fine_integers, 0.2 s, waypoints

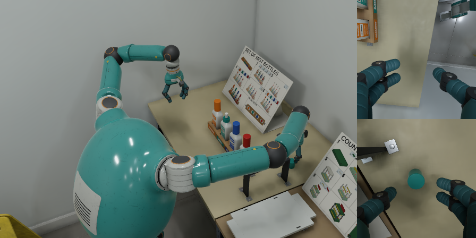R 648 -275 862, 3 4 -100, 55 83 5, 58, tips 0 -38 146, 12 37 147, -12 37 147. L 406 228 1038, 1 0 -100, -97 23 -1, 47, tips 0 33 146, 12 -32 146, -12 -31 147. Base. Camera -435 -943 2078, 45 63 -63, 77 -63 -8
64761,-27536,86211,8939,29927,801,5809,0,-3820,14591,1151,3681,14662,-1151,3718,14677,40622,22807,103777,-19534,24580,-118,4719,0,3281,14594,1152,-3163,14649,-1152,-3134,14657,0,0,0

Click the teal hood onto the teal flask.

64798,-27560,86120,8941,29929,793,5806,0,-3943,14588,1151,3665,14663,-1151,3773,14679,40201,24186,103177,-19837,24334,-17,4658,0,3291,14591,1151,-3222,14642,-1152,-3175,14650,11,2,-2
